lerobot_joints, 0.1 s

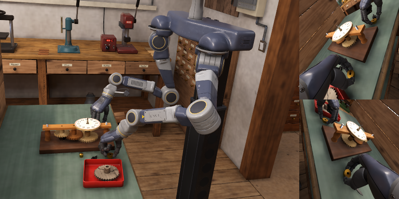R joints 33 -12 -16 112 23 -75 -47, 380 -197 31, 0 -1 -100, 89 46 -1, 22, tips 15 29 125, 24 66 126, 6 65 126, -10 41 65, -22 39 59. L joints 49 68 -120 100 43 -32 27, 431 86 31, 0 0 -100, -68 74 0, 21, tips 15 -30 124, 24 -65 125, 6 -66 125, -10 -40 64, -21 -39 57. Torso joints 693. Base. Camera 870 1187 777, -44 -81 -38, -89 45 9
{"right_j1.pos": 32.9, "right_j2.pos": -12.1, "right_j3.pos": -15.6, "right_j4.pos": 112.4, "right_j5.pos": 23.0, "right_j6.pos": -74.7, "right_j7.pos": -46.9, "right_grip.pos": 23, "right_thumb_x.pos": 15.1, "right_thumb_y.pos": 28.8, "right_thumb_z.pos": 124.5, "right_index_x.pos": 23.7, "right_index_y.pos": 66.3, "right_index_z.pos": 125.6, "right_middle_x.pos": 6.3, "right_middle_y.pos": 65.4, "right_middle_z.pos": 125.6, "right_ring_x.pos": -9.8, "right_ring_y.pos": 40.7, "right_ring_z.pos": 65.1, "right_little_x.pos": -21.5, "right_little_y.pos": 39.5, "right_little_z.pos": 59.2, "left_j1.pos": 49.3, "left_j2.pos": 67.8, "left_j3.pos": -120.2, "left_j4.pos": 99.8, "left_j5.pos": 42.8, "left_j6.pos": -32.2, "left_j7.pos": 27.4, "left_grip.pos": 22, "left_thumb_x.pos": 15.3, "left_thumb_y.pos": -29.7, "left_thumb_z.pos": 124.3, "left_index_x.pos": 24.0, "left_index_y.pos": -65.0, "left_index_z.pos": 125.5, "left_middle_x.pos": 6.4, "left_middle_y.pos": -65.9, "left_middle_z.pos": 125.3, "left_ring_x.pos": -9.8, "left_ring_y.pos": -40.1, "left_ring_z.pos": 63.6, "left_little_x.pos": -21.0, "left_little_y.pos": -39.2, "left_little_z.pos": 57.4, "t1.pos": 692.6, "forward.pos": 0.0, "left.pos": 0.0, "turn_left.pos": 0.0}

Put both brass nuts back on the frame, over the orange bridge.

{"right_j1.pos": 32.8, "right_j2.pos": -11.7, "right_j3.pos": -15.7, "right_j4.pos": 113.2, "right_j5.pos": 22.9, "right_j6.pos": -75.7, "right_j7.pos": -46.3, "right_grip.pos": 6, "right_thumb_x.pos": 16.0, "right_thumb_y.pos": 43.5, "right_thumb_z.pos": 120.5, "right_index_x.pos": 23.0, "right_index_y.pos": 60.1, "right_index_z.pos": 123.9, "right_middle_x.pos": 5.5, "right_middle_y.pos": 58.6, "right_middle_z.pos": 122.7, "right_ring_x.pos": -9.8, "right_ring_y.pos": 40.7, "right_ring_z.pos": 62.5, "right_little_x.pos": -20.5, "right_little_y.pos": 39.4, "right_little_z.pos": 56.6, "left_j1.pos": 49.4, "left_j2.pos": 68.6, "left_j3.pos": -119.6, "left_j4.pos": 100.9, "left_j5.pos": 43.4, "left_j6.pos": -32.9, "left_j7.pos": 27.6, "left_grip.pos": 6, "left_thumb_x.pos": 16.8, "left_thumb_y.pos": -43.7, "left_thumb_z.pos": 120.5, "left_index_x.pos": 23.0, "left_index_y.pos": -58.6, "left_index_z.pos": 124.1, "left_middle_x.pos": 6.3, "left_middle_y.pos": -59.4, "left_middle_z.pos": 123.3, "left_ring_x.pos": -9.8, "left_ring_y.pos": -40.1, "left_ring_z.pos": 61.2, "left_little_x.pos": -20.0, "left_little_y.pos": -39.1, "left_little_z.pos": 54.4, "t1.pos": 692.7, "forward.pos": 0.0, "left.pos": 0.1, "turn_left.pos": 0.0}
